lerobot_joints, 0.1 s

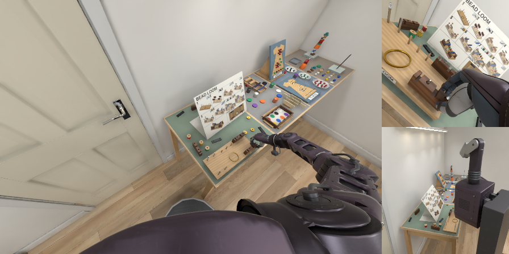R joints 22 61 -54 53 136 -37 -85, 416 -438 61, 1 5 -100, 86 51 3, 13, tips 13 24 104, 20 50 105, 6 49 105, -9 36 47, -18 35 43. Torso joints 838. Base. Head -8 55. Camera 122 -14 749, 57 -8 -82, -14 -99 0
{"j1.pos": 22.2, "j2.pos": 61.3, "j3.pos": -54.1, "j4.pos": 53.2, "j5.pos": 135.5, "j6.pos": -36.6, "j7.pos": -85.2, "grip.pos": 16, "thumb_x.pos": 13.1, "thumb_y.pos": 23.6, "thumb_z.pos": 104.4, "index_x.pos": 20.4, "index_y.pos": 49.8, "index_z.pos": 105.3, "middle_x.pos": 5.8, "middle_y.pos": 48.5, "middle_z.pos": 104.6, "ring_x.pos": -8.8, "ring_y.pos": 35.7, "ring_z.pos": 47.0, "little_x.pos": -18.4, "little_y.pos": 34.9, "little_z.pos": 42.5, "t1.pos": 838.4, "forward.pos": 0.0, "left.pos": 0.0, "turn_left.pos": 0.0, "pan.pos": -8.1, "tilt.pos": 55.0}

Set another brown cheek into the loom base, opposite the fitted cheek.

{"j1.pos": 22.4, "j2.pos": 60.5, "j3.pos": -53.9, "j4.pos": 51.9, "j5.pos": 135.5, "j6.pos": -37.0, "j7.pos": -85.8, "grip.pos": 0, "thumb_x.pos": 14.1, "thumb_y.pos": 42.7, "thumb_z.pos": 98.3, "index_x.pos": 19.3, "index_y.pos": 42.8, "index_z.pos": 103.2, "middle_x.pos": 4.4, "middle_y.pos": 39.1, "middle_z.pos": 100.2, "ring_x.pos": -9.0, "ring_y.pos": 35.9, "ring_z.pos": 47.0, "little_x.pos": -18.1, "little_y.pos": 34.9, "little_z.pos": 42.5, "t1.pos": 838.4, "forward.pos": 0.0, "left.pos": 0.0, "turn_left.pos": 0.0, "pan.pos": -8.2, "tilt.pos": 54.9}
